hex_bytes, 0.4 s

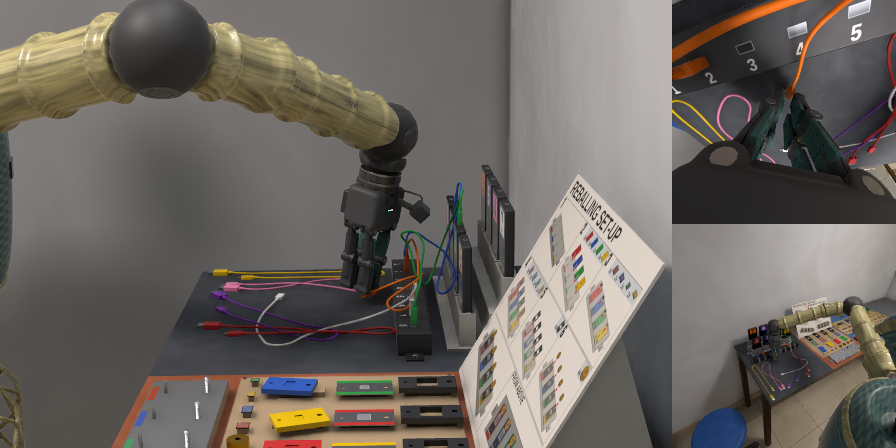R 24 481 1648, -20 98 5, -55 -7 -83, 11. Base. Camera 521, -1 23 97, 100 3 0

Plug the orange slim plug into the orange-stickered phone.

7CA8307E18FE58CA46E93800800800
